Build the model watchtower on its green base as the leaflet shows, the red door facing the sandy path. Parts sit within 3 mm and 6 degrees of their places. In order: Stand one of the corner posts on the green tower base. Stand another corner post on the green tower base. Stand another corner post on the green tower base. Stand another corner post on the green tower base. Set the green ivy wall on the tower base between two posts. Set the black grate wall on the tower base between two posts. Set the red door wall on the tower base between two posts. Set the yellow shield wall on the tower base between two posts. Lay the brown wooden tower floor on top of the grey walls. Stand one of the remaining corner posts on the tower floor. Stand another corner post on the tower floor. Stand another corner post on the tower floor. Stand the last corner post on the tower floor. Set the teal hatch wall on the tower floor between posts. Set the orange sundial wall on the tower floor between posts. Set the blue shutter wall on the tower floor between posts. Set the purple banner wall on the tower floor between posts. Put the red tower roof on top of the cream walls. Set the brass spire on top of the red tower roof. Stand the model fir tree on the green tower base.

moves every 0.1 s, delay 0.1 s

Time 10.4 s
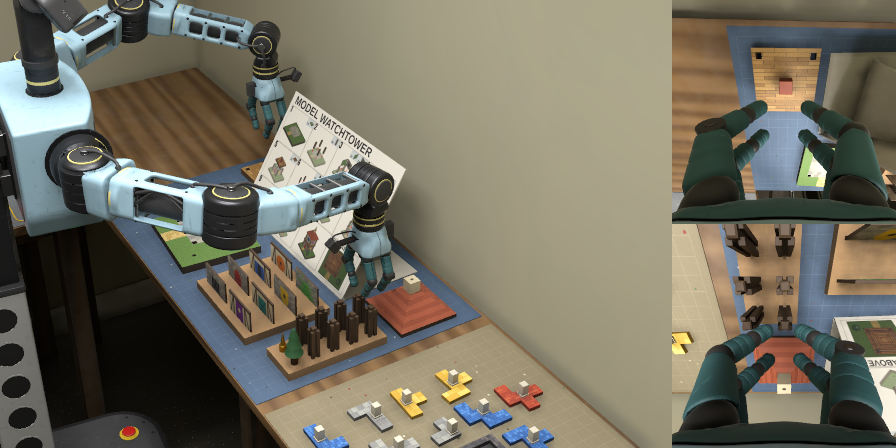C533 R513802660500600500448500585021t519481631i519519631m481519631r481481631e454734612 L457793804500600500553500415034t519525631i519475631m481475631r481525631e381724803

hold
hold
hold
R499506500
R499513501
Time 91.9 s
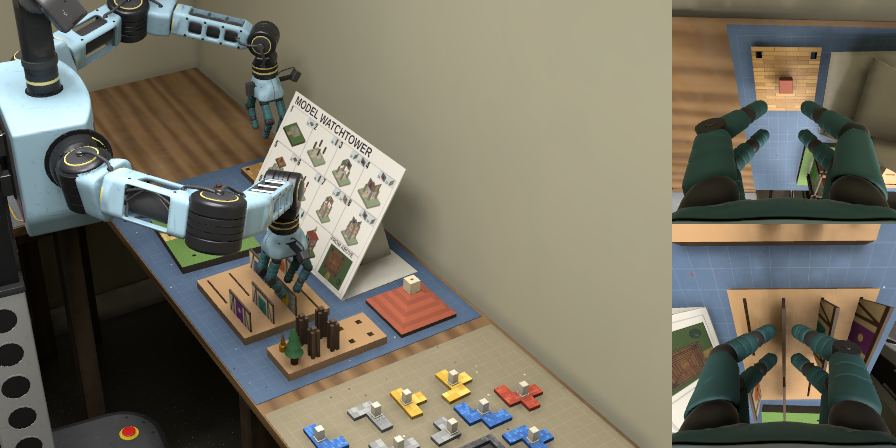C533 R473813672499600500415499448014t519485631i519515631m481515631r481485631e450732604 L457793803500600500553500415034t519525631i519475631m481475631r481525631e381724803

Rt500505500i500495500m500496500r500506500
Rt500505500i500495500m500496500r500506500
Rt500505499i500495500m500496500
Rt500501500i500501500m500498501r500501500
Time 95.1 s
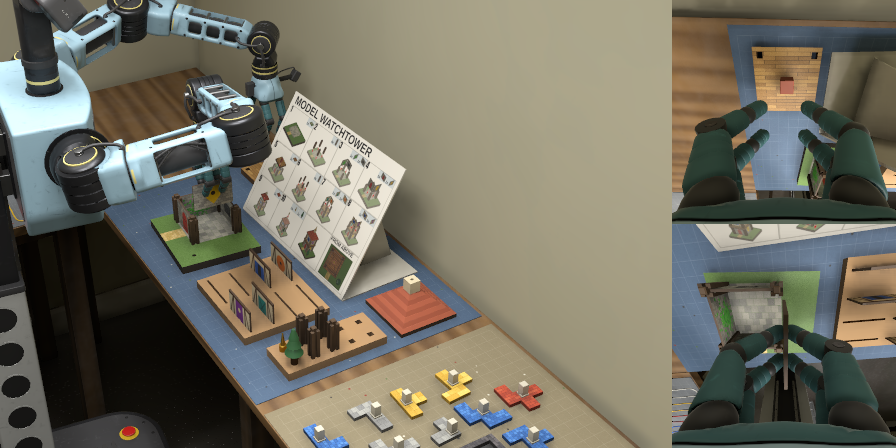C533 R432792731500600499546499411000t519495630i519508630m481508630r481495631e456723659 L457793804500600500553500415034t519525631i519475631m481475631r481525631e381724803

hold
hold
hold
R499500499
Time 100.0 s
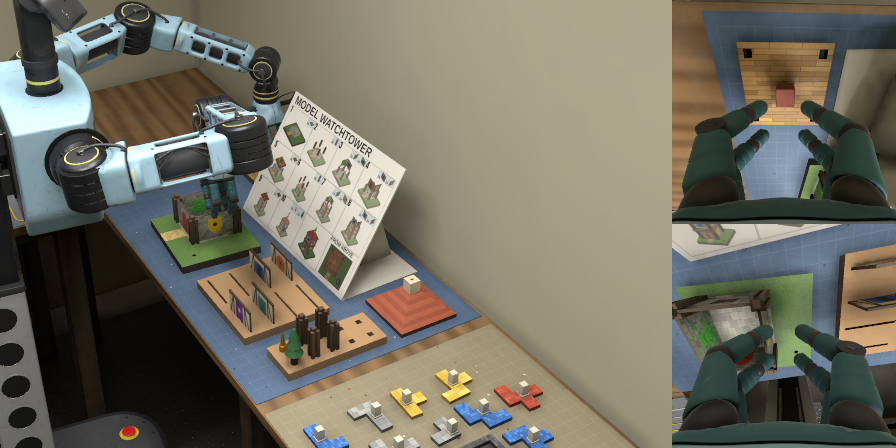C533 R437801726500600497535498406022t519481631i519519631m481519631r481481631e457726656 L457809803500600500553500415034t519525631i519475631m481475631r481525631e383732802

R527494461500538500500
R525495463500539500500
R524496465500540500500
R523496467500540500500
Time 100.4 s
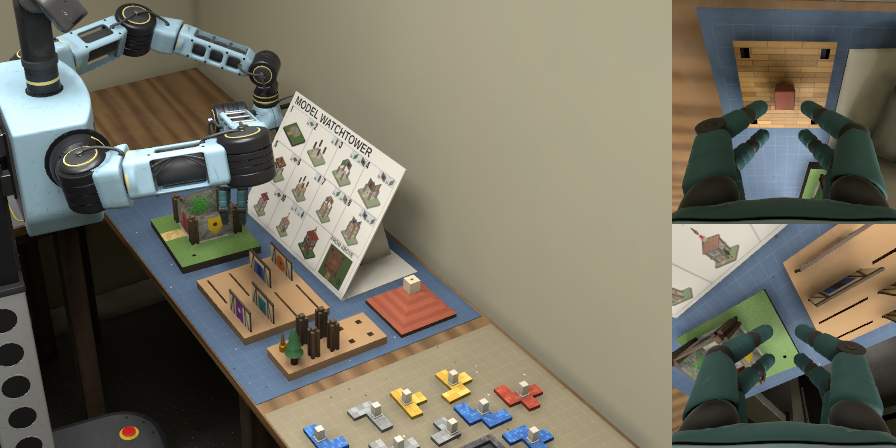C533 R446799715499600498497498400022t519481631i519519631m481519631r481481631e459724643 L457811803500600500553500415034t519525631i519475631m481475631r481525631e383732802

R521497468499540500500
R521497470499540500500
R520498470499539500500
R520498471500539500500
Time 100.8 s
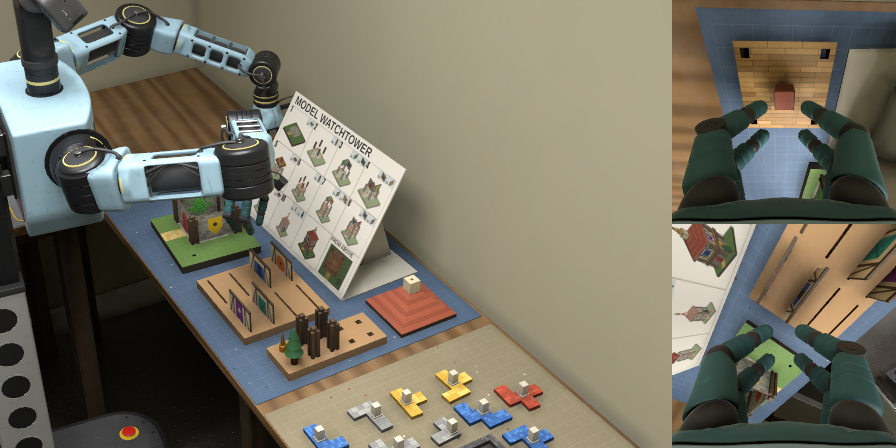C533 R453798705498600499456498410022t519481631i519519631m481519631r481481631e459724632 L457811803500600500553500415034t519525631i519475631m481475631r481525631e383732802

R520498471500539499500e494499474
R519498472500540499500e493497474
R519498472500540499500
R519498472500540500500
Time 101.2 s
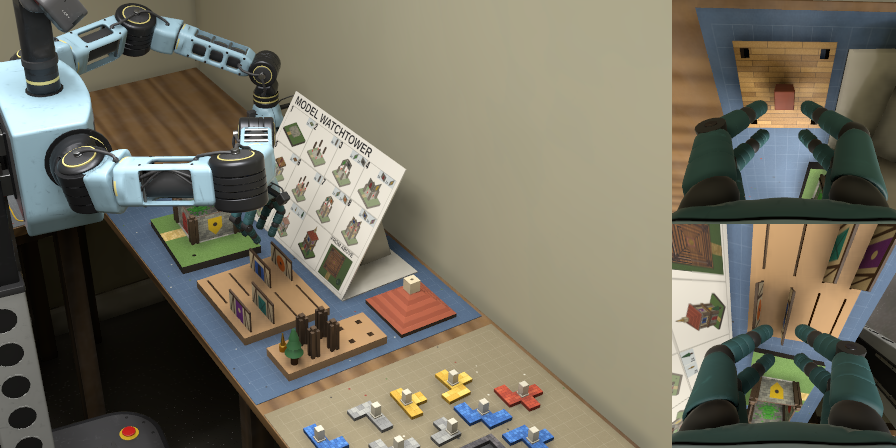C533 R459797697498600500424498435022t519481631i519519631m481519631r481481631e457724622 L457811803500600500553500415034t519525631i519475631m481475631r481525631e383732802

R519498472499539500500
R519498472499539500500
R519499472499539499500
R520499471499540499500
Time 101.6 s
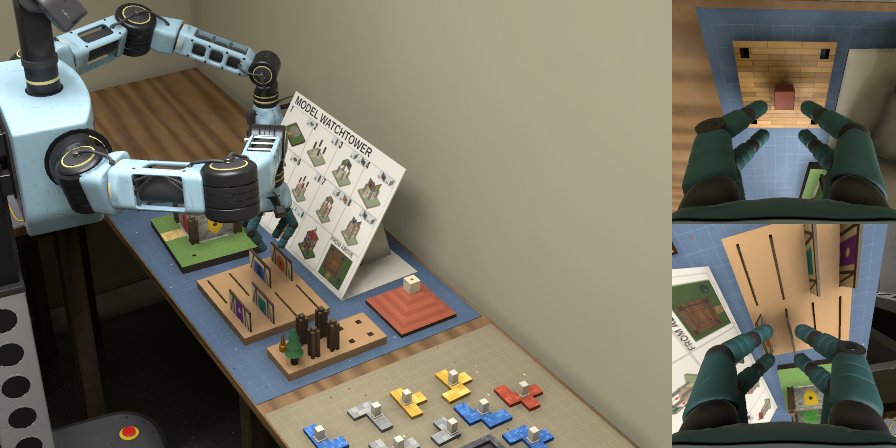C533 R466797689498600501404498472022t519481631i519519631m481519631r481481631e455724615 L457811803500600500553500415034t519525631i519475631m481475631r481525631e383732802

R520500471499540499500
R521500470499540499500
R521500469500540499500e490500483
R522500468500539499500e489500482
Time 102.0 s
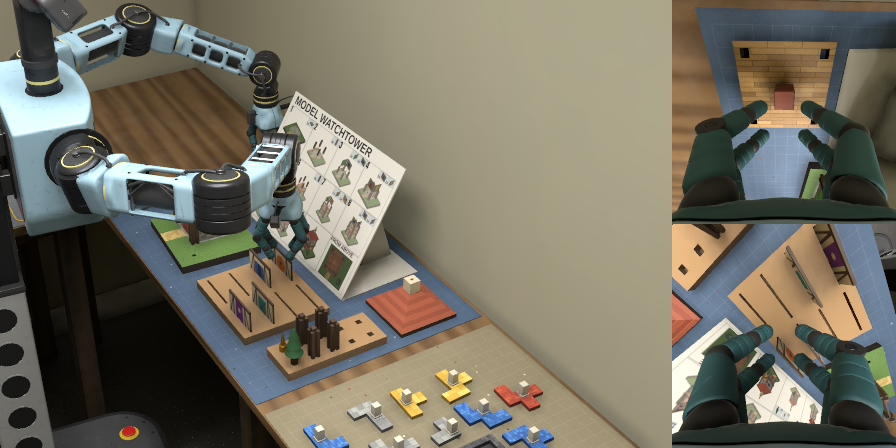C533 R472797680499600501401499513022t519481631i519519631m481519631r481481631e452725608 L457811802500600500553500415034t519525631i519475631m481475631r481525631e383732802

R522499467500539500500
R524500466499539500500
R526501463499540500500
R529502459499539500500
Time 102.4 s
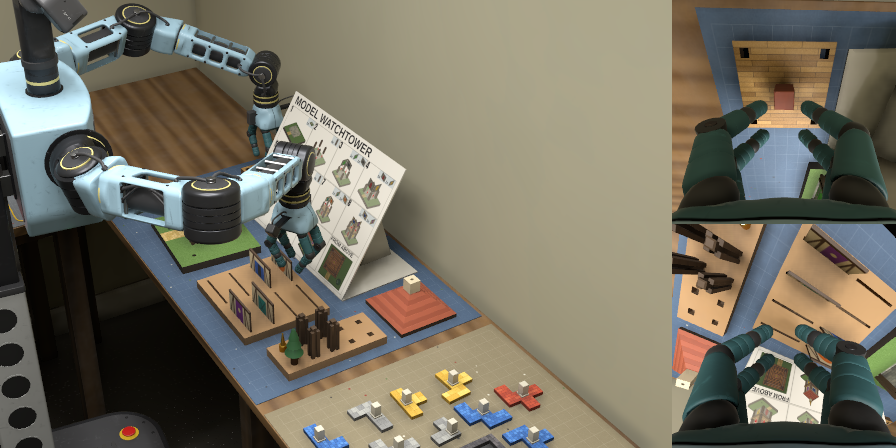C533 R479797671499600501415499552022t519481631i519519631m481519631r481481631e448726602 L457811802500600500553500415034t519525631i519475631m481475631r481525631e383732802

R531504456499537499500
R531505455499529499500
R529508458499519499500
R522511468
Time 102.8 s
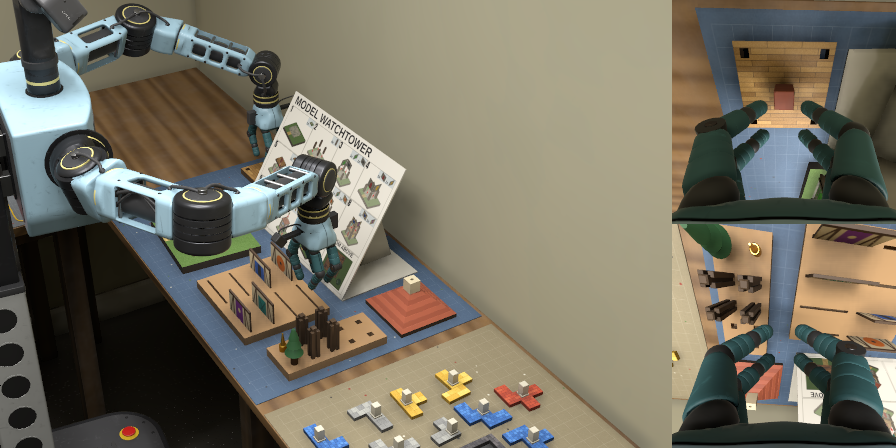C533 R489798658500600500441499581022t519481631i519519631m481519631r481481631e445728597 L457811802500600500553500415034t519525631i519475631m481475631r481525631e383732802

R514513479
R507511489
hold
R500503498
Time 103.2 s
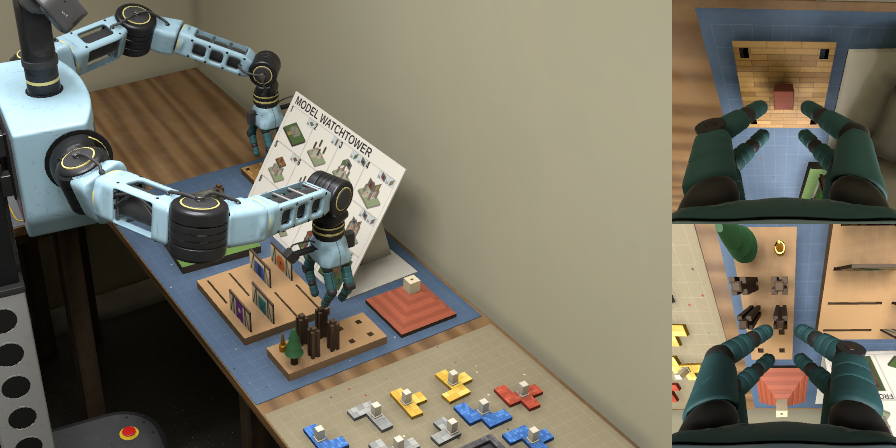C533 R495801650500600500448500585022t519481631i519519631m481519631r481481631e444729595 L457811802500600500553500415034t519525631i519475631m481475631r481525631e383732802

hold
hold
hold
R499499500
hold
hold
R499499501
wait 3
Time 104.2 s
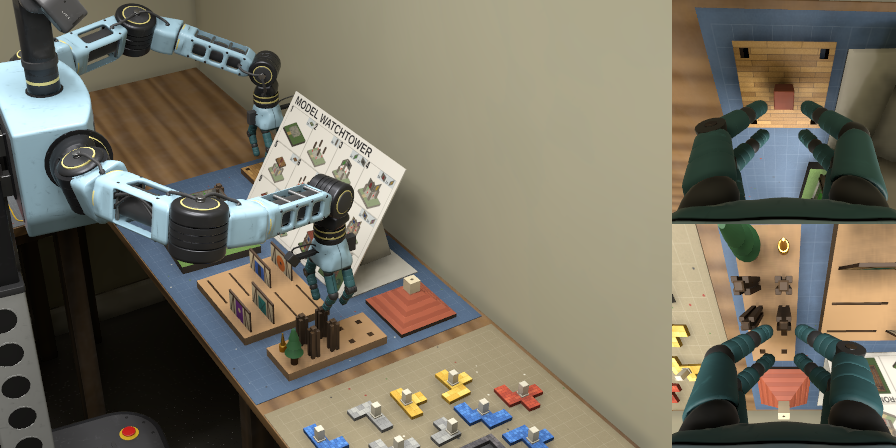C533 R495802650500600500448500585022t519481631i519519631m481519631r481481631e444730595 L457811802500600500553500415034t519525631i519475631m481475631r481525631e383732802

L498509500
L498518500
L498525500
L498526500t500494500i500505500m500505500r500494500
